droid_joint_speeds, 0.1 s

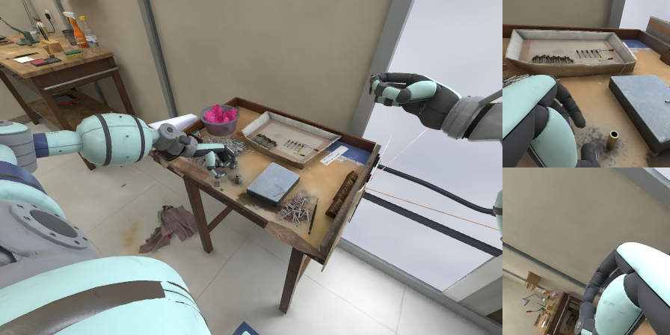R joints 55 13 -39 95 -99 43 -110, 562 125 359, -33 94 4, 94 34 -10, 0, tips 18 38 106, 20 51 108, 6 45 64, -10 42 57. L joints 21 81 -44 91 133 -31 -16, 495 424 22, 0 -63 -78, -100 -1 0, 12, tips 17 -28 107, 18 -66 107, 6 -44 74, -10 -40 66. Torso joints 317. Camera 115 50 519, 59 45 -67, 60 -80 -1

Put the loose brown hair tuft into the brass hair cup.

[0.00, 0.00, 0.00, 0.00, 0.00, 0.00, 0.00, 1.00, 0.000, 0.000, 0.000, 0.000, 0.000, 0.000, 0.000, 0.000, 0.000, 0.000, 0.000, 0.000, 0.03, -0.08, -0.08, 0.12, -0.23, 0.11, 0.19, 0.88, 0.000, 0.000, 0.000, 0.000, 0.000, 0.000, 0.000, 0.000, 0.000, 0.000, 0.000, 0.000, 0.000]
